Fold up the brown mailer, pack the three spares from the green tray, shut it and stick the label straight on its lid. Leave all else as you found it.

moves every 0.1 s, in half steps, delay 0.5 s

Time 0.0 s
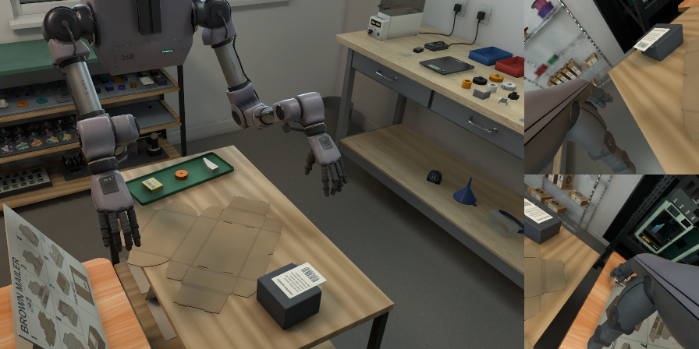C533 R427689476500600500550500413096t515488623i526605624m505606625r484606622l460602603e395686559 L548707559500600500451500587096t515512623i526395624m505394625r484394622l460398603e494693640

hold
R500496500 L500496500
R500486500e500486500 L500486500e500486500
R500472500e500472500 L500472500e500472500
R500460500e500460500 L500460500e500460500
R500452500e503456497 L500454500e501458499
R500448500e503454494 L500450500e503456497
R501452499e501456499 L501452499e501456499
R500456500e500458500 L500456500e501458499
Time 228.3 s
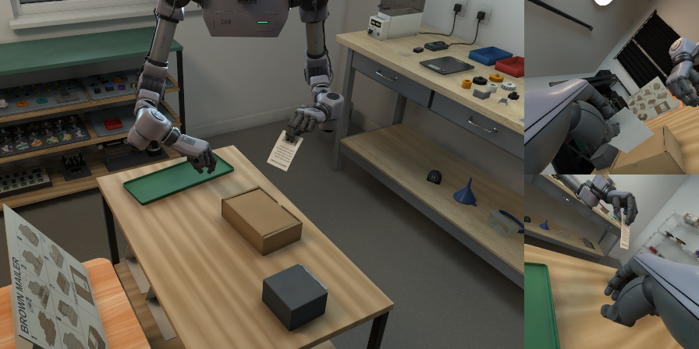C533 R465718585525597500597475491015t515532624i522562625m505562625r489540566l473538560e413685659 L526693590452564440541577549000t515458623i521447624m505447624r488457556l472460551e557686707

R536486451498494512500 L449520402499520497500
L449520407499518497500
L466512444501510498500
L489506483501504498500
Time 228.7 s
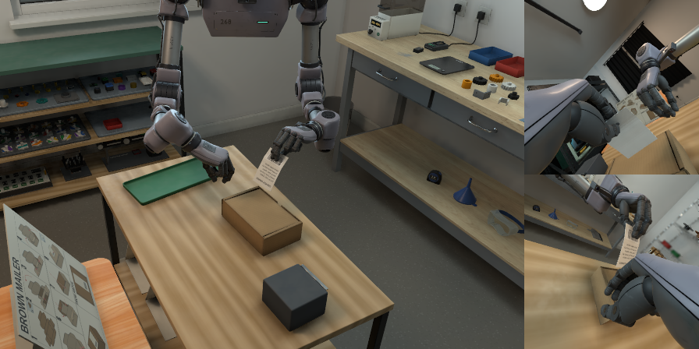C533 R478714566510599500599490498015t515532624i522562625m505562625r489540566l473538560e430681638 L514698569445564447548577542000t515458623i521447624m505447624r488457556l472460551e548689680

L503502503
hold
hold
hold
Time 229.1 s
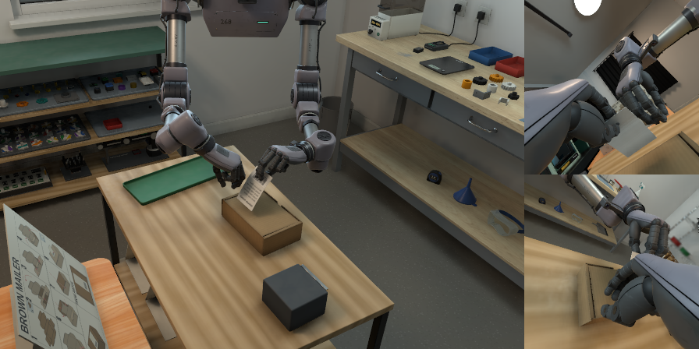C533 R482712560505600500600495501015t515532624i522562625m505562625r489540566l473538560e435677631 L505701552439564453553577535000t515458623i521447624m505447624r488457556l472460551e544685660

R500500500 L500500500
R501500498
Lt502493498i499507497m500504498
hold
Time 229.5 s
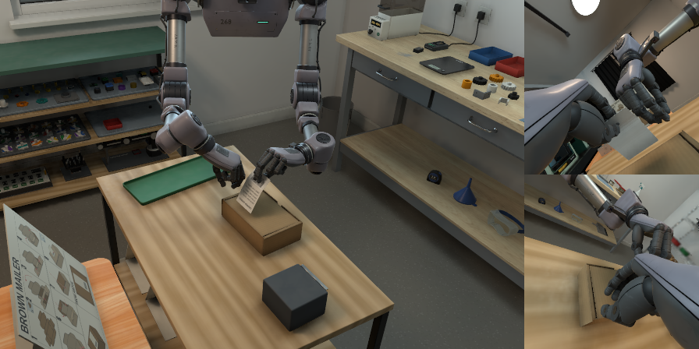C533 R482712560505600500600495500015t515532624i522562625m505562625r489540566l473538560e435677631 L505702551439564453554576535000t515458623i521447624m505447624r488457556l472460551e544684657

hold
L497516501498500499500
L497528501
L499528502498500499500
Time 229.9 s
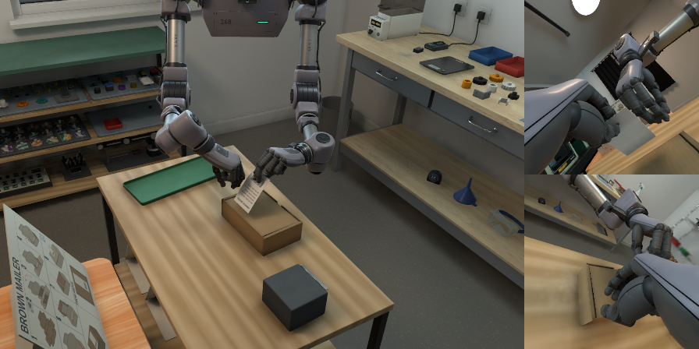C533 R482712560505600500600495500015t515532624i522562625m505562625r489540566l473538560e435677631 L505702551439564453554576535000t515458623i521447624m505447624r488457556l472460551e544684657

L503522503
L509520505
R501500498 L512520508
R512502489 L515522511
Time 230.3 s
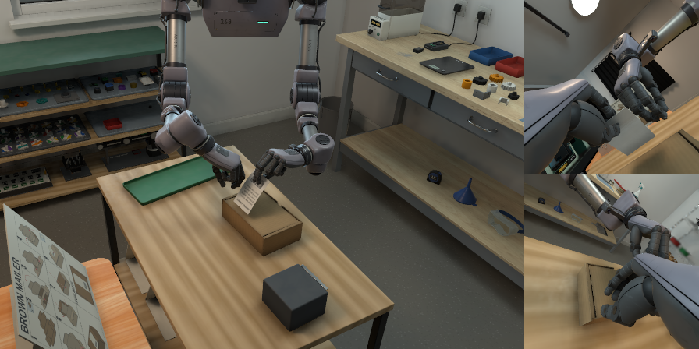C533 R482712560505600500600495500015t515532624i522562625m505562625r489540566l473538560e435677631 L504704551439564453554577534000t515459623i521447624m505447624r488457556l472460551e543684657

R525504475 L517526512
R539508460500498500500 L518528510
R545514454 L514528509
R546516457 L510530508
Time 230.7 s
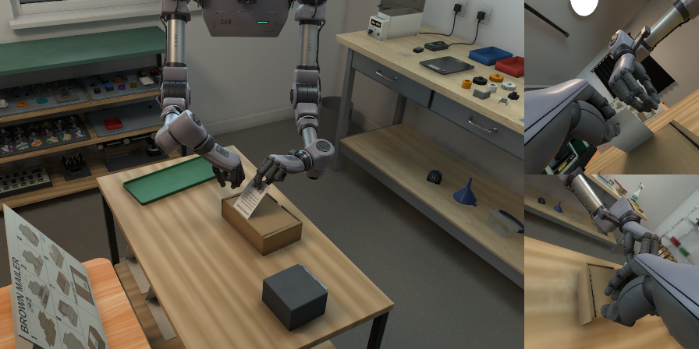C533 R482712560505600500600495500015t515532624i522562625m505562625r489540566l473538560e435677631 L505709552439564453555577534000t515459623i521447624m505447624r488457556l472460551e544684657

R543522462 L510530508
R536526470 L509528505
R527526477 L506522502
R518526485 L502514501
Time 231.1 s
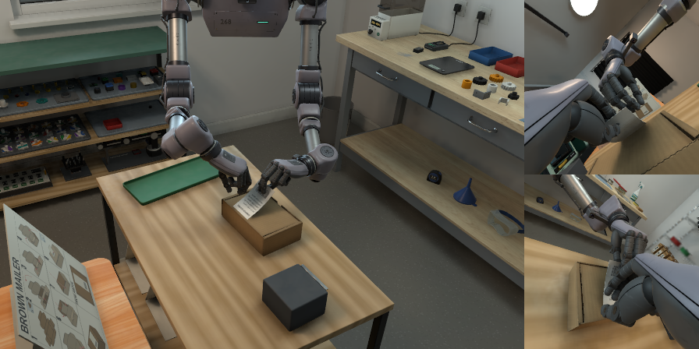C533 R490714552505600500600495501015t515532624i522562625m505562625r489540566l473538560e441672623 L509715555439564453555577534000t515459623i521447624m505447624r488457556l472460551e546685659

R507522492 Lt501491497m500503499
R501518496
R501516498
R500516500
